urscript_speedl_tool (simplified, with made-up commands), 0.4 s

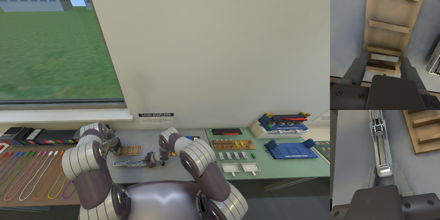R -167 875 309, -73 68 -1, -2 -1 100, 33. L -378 862 406, 0 100 0, 5 0 -100, 68. Base. Camera 894, 0 70 71, 100 0 0

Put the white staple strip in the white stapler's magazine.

right: speedl(in_tool([0.000, 0.000, 0.000, 0.00, 0.00, 0.00]), a=5)
right: rq_move(254)
left: speedl(in_tool([-0.001, 0.000, 0.013, 0.00, 0.00, 0.00]), a=5)
left: rq_move(72)
set_base([0.000, 0.000, 0.000])
